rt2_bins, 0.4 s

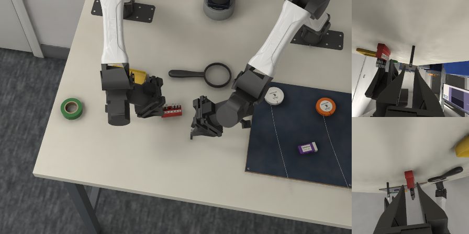R 413 -114 840, -23 74 -63, -95 -30 1, 28. L 470 -2 860, 15 -80 -58, 98 18 0, 22. Camera 1165 69 2323, -44 -8 -89, -17 98 0

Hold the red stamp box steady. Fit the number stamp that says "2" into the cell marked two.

0 128 129 128 128 128 129 211 129 125 125 128 129 127 180
